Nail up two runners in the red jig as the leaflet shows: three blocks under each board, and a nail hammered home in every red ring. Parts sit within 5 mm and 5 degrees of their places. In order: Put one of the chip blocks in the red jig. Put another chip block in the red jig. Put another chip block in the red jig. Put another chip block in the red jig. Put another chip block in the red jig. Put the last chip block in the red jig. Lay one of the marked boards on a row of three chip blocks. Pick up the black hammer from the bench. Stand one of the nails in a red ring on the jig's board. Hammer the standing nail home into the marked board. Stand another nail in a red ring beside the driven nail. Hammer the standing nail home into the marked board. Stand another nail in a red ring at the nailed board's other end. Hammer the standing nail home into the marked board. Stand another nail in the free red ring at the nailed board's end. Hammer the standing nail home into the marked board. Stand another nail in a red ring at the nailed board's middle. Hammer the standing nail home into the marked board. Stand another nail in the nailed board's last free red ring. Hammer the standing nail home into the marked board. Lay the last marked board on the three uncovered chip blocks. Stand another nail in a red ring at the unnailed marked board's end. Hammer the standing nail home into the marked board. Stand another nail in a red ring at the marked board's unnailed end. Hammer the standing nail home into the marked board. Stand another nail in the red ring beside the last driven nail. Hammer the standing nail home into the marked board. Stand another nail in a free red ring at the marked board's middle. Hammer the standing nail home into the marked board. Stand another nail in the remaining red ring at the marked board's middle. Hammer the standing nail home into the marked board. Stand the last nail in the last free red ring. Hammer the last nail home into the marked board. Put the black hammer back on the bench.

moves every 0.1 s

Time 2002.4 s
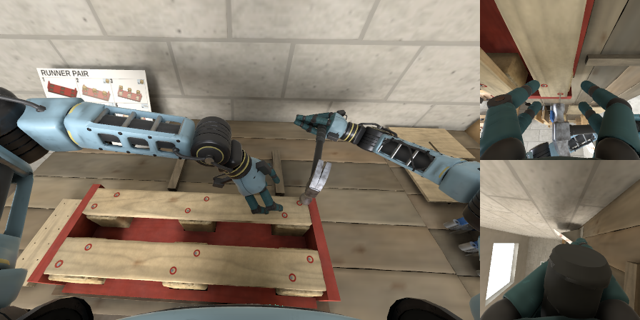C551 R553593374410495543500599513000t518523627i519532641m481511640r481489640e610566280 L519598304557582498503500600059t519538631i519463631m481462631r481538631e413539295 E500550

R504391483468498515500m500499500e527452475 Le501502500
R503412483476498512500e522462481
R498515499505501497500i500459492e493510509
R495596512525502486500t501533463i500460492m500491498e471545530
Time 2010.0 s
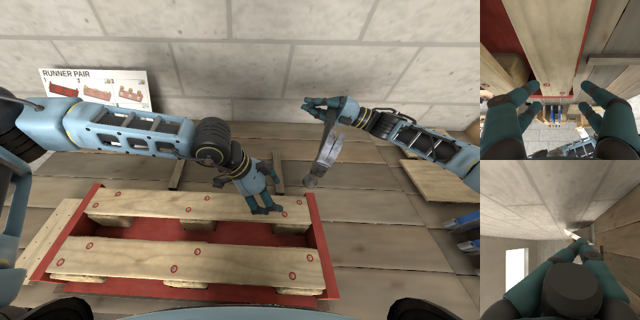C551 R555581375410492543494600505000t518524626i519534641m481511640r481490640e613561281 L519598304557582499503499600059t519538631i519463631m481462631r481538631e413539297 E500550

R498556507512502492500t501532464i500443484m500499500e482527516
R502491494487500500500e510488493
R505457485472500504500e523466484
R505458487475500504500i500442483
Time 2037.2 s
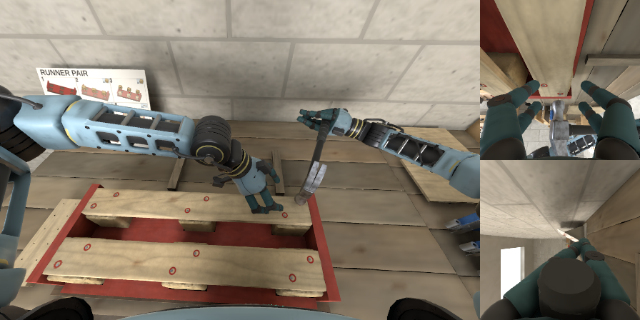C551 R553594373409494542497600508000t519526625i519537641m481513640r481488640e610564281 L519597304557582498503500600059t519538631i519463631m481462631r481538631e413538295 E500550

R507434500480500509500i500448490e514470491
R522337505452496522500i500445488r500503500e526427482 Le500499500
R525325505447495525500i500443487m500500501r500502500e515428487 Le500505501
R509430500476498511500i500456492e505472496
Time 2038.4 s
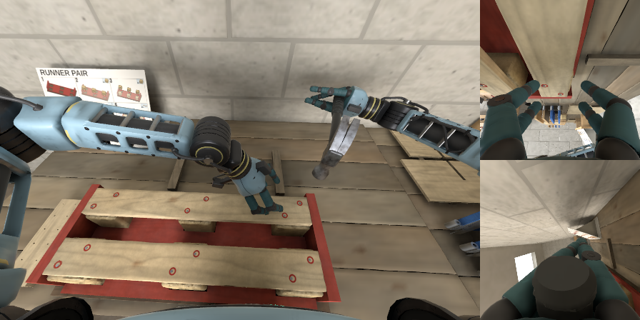C551 R558560375409493542481595475000t518523627i519533641m481520641r481487640e615550277 L519597303557582499503500600059t519538631i519463631m481462631r481538631e413538296 E500550

R490563494520502490500t500532465i500469496m500491499e494525507
R476664490550505475500i500465495m500493499e481571517
R474675489553507474500i500457494m500496499e468582521
R489567493521504490500i500454494m500499500e489532506
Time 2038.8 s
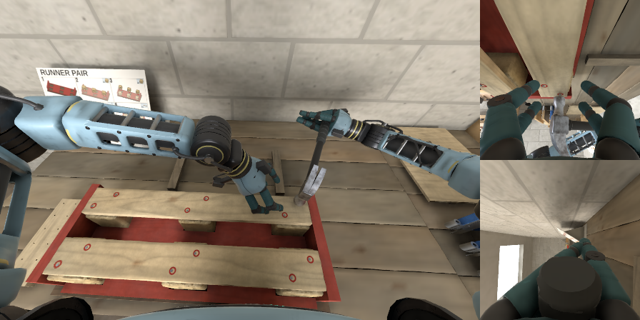C551 R553594373409493542498599513000t518527625i519538641m481514640r481487640e610564281 L519597304557582498503500600059t519538631i519463631m481462631r481538631e412538295 E500550

R506434500479499509500i500452492e514468490
R522339505453495522500t501528468i500448491e527427480 Le500500500
R525325506449495525500i500446489r500504499e516427485
R509429500477498511500i500446487m500492499e506472494
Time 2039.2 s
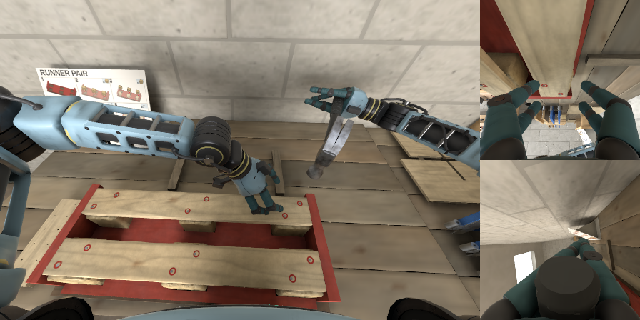C551 R558561375409492542482596478000t519524626i519535641m481520641r481487640e615550277 L519597303557582499503500600059t519538631i519463631m481462631r481538631e413538296 E500550

R489562494516502491500i500444486m500491499r500502499e494525507
R475663490547505476500i500442484m500492499e480570519
R474674488553506474500m500496499r500501500e468582521
R489567492521504489500t500531465i500441483m500499500e490532506
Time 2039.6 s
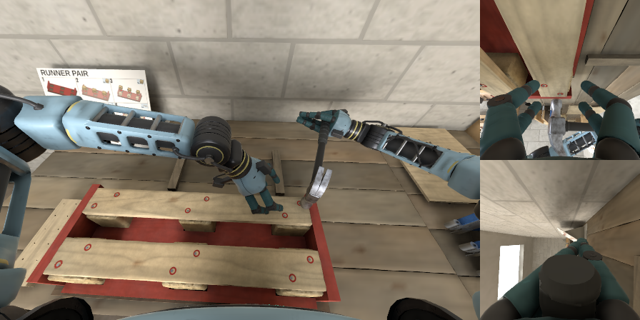C551 R553595373409492541498599513000t519524626i519534641m481513640r481489639e610565281 L519597304557582498503500600059t519538631i519463631m481462631r481538631e413538295 E500550

R506435500479500509500e516469487
R521338506453497522500i500441482r500503500e527427479 Le500500500
R524325506449496525500t500531464i500441482r500503500e516427485
R509429500477498511500t500533463i500458492m500492499
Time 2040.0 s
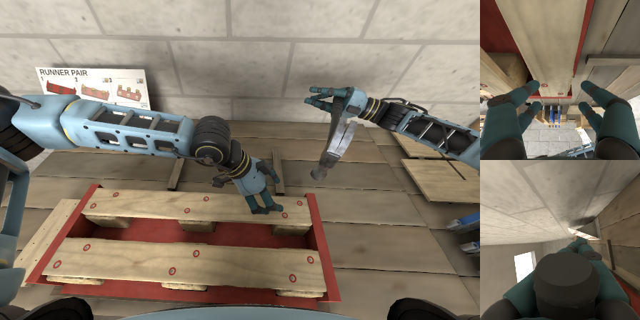C551 R557561374409492542482596478000t519523627i519532641m481520641r481488640e615549276 L519597303557582498503500600059t519538631i519463631m481462631r481538631e413537295 E500550

R490562493517502490500i500455490m500491499
R476663490547505476500i500452489m500493499r500499500e481570517
R474675489553506474500i500448488m500496499e467581521
R490567493521504490500i500445487m500499500e488530507 Le498504500
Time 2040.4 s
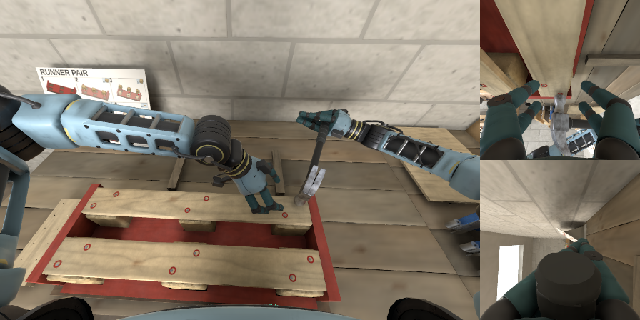C551 R553595372409493542498599513000t518525626i519535641m481514640r481489640e610564281 L519597304557582498503500600059t519538631i519463631m481462631r481538631e413537295 E500550

R505449499482500507500i500443485e513474490
R514423502474499509500i500440483e519461488
R512466503483499503500t501531464i500440483r500504499e505482498
R506505503i500441482m500493499e495498507
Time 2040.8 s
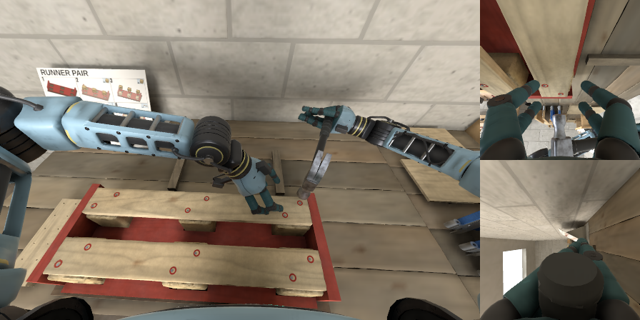C551 R556583374410495543493600496000t519524626i519534641m481517641r481488640e614558279 L519597304557582499503499600059t519538631i519463631m481462631r481538631e413539296 E500550

Ri500440482m500494499r500502499
Rm500491499
hold
Rm500489498
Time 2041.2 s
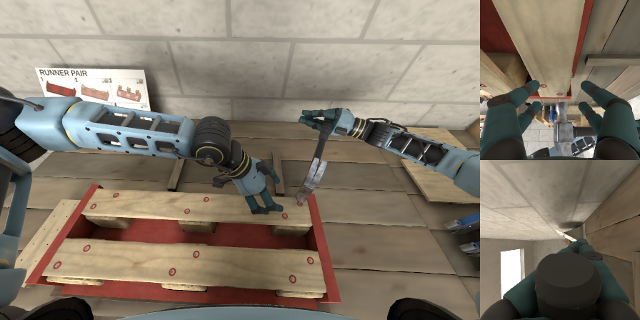C551 R556587374409496542495600497000t519524627i519533641m481519641r481490639e612559279 L519597303557582498503500600059t519538631i519463631m481462631r481538631e413539295 E500550

R498495498m500487498
R497482498494500503500t500532463m500487497
R497457498490500506500m500486497
R506401503472498515500m500486496
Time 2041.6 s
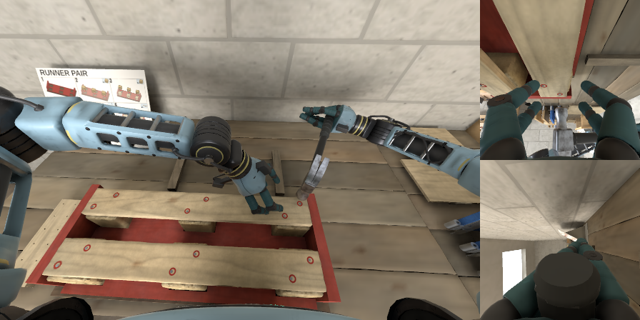C551 R556582374410495543492600496000t519524627i519533641m481513640r481490639e614557278 L519597303557582498503500600059t519538631i519463631m481462631r481538631e412539295 E500550

R513370506460496520500e504448494
R504445501480498509500m500485496e501477500
R488565492515502490500e495524506
R475663487545505476500m500491498e484568513
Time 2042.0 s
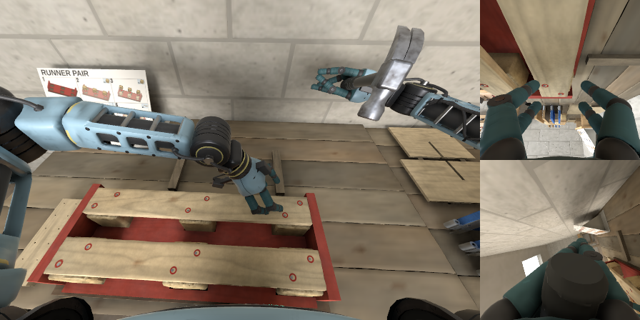C551 R557562375409494542484596478000t519524627i519533641m481502637r481489639e616550278 L519597304557582499503499600059t519538631i519463631m481462631r481538631e413539296 E500550

R475674485551506474500m500502501e473580517
R490568492519504490500m500505502e491531505
R507436501478499509500m500505501r500499501e513469491
R521338508452496522500m500506502r500504500e523427483 Le500500500
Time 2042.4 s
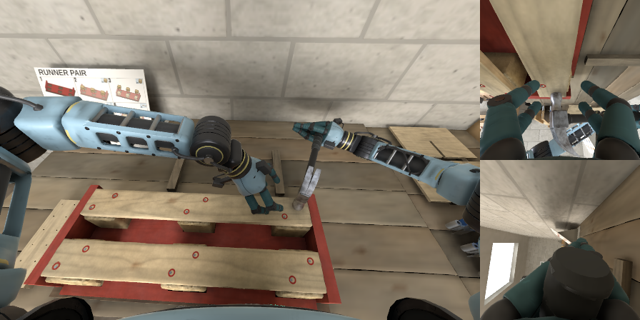C551 R553592372410494543497600506000t519524627i519533641m481506639r481488640e612562279 L519597303557582498503500600059t519538631i519463631m481462631r481538631e412538295 E500550

R523327507448495525500e513428487
R508431500476498511500i500464494e505472494
R490563492516502491500i500461493m500494499r500501500e496523504
R475663487546505476500i500458492r500499500e484568515
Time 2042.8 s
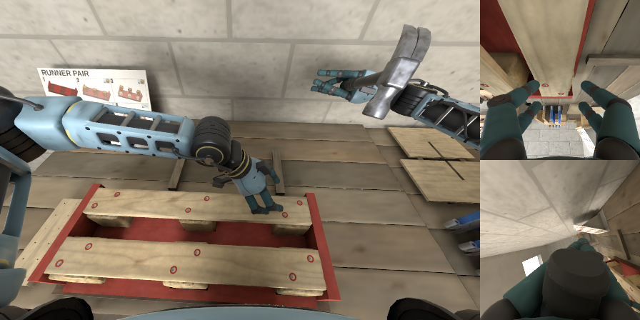C551 R557562375409494542483596477000t519525625i519536641m481512640r481489640e616550277 L519597304557582499503499600059t519538631i519463631m481462631r481538631e413538297 E500550

R474673485552506473500t499530464i500452491r500502499e473579519
R489566491520504489500i500450490m500496499r500501500e492531504
R507434501479499509500i500447488m500495499e513471491
R522339510453496522500i500444487m500499500e521429485 Le500500500
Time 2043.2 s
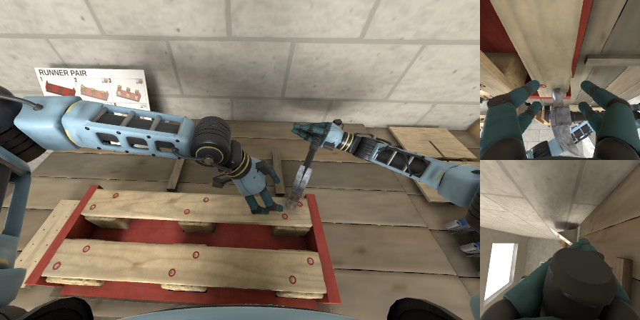C551 R553592371410494543497600506000t518526625i519536641m481510640r481488640e612562278 L519597303557582498503500600059t519538631i519463631m481462631r481538631e413538295 E500550

R525327511448495525500t500530465i500441485e511429490
R509431503476498511500i500468497m500490499r500499500e503472498
R490561494515502491500i500468496m500490498e495524506
R475662487546505476500i500464496m500492498e484568515
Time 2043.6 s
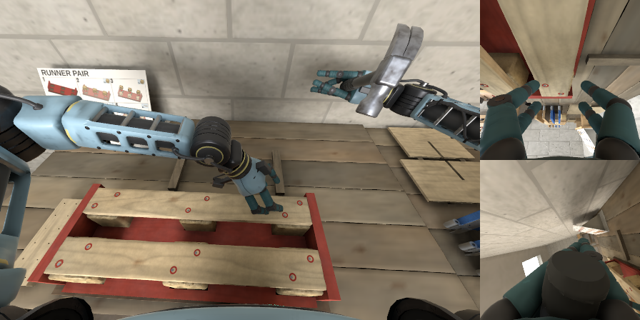C551 R557563375409495542484596476000t518526625i519537641m481512640r481488640e616550277 L519597304557582499503500600059t519538631i519463631m481462631r481538631e413538296 E500550

R474672485552505474500i500459495m500497499e472579518
R489566491521503489500i500455494m500501500e490531507
R507434501480499509500t501528466i500451493e513469490
R522337508453496522500i500448491r500503499e523428483 Le500500500
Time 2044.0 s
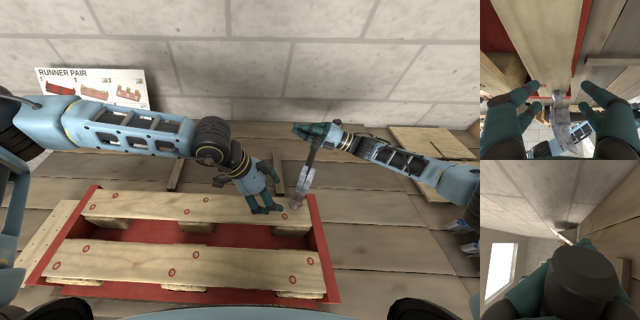C551 R552593372410495543497600506000t518527624i519539641m481510639r481486640e612562278 L519597303557582498503500600059t519538631i519463631m481462631r481538631e413538295 E500550

R524326508449495525500i500446490m500499500r500502500e513429487
R508429500477498511500i500464496m500493499e505472494 Le500504501
R489562492516502491500t500530466i500461495m500495499e496523504
R475662487546505476500i500457494m500496500e484568515
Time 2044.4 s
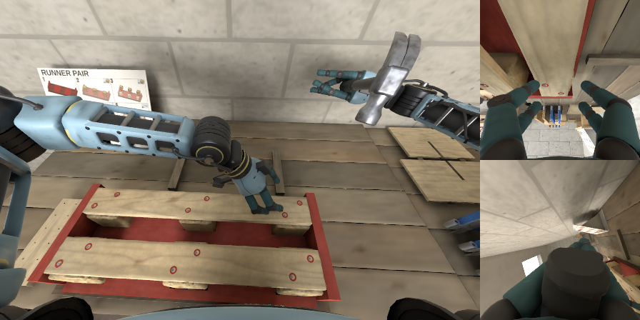C551 R557563374409495542484596477000t519526625i519538641m481513640r481488640e616550277 L519597304557582499503499600059t519538631i519463631m481462631r481538631e413539297 E500550

R475673485552506474500i500453492m500497500e473579518
R490565491520503489500i500450491e491531506
R507434501480499509500i500447490e513469490
R522337510453496522500i500444488r500504499e522428484 Le500499500
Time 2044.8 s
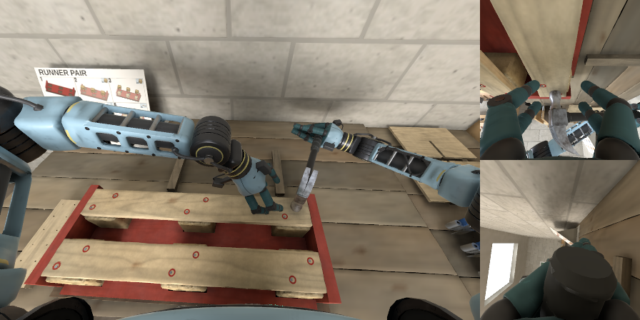C551 R552593371410495543497600505000t519526625i519537641m481511640r481486640e612562278 L519597303557582498503500600059t519538631i519463631m481462631r481538631e412538295 E500550

R525325512449495525500i500442486m500499500r500502499e511430489
R509429504477497511500i500459493m500492499r500501500e502471498
R490561493516502491500i500456492m500490498r500502499e495523507
R475661487546505476500i500453491m500492498e484568515
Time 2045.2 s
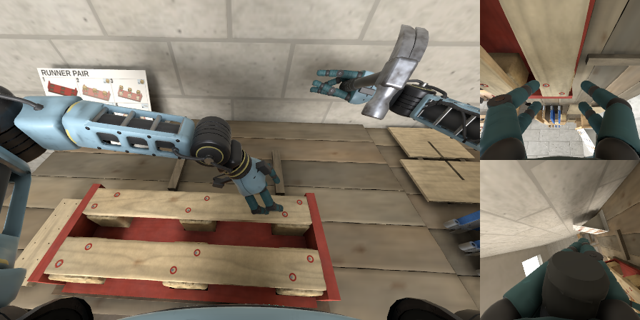C551 R557563375409495542484596477000t519525625i519537641m481513640r481488640e616550277 L519597304557582499503500600059t519538631i519463631m481462631r481538631e413538296 E500550

R474672484552506473500i500448489m500497499e474580517
R489565491520503489500i500446488e491531505
R506448500483500507500i500443486e512475491
R515421504473499510500i500440484r500506499e517459489
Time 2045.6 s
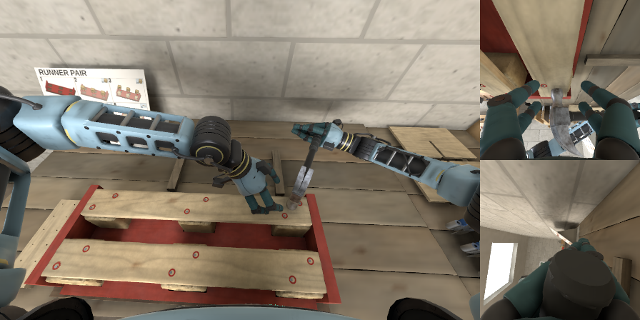C551 R551599371410495543500599512000t519525625i519536641m481510639r481488640e612563278 L519597303557582498503500600059t519538631i519463631m481462631r481538631e412538294 E500550

R512466502482499504500m500499500r500502500e505481498
R505505502491500500500i500441483m500497500e497497504
R501511502i500440483m500497500
Ri500440482m500496500r500499500
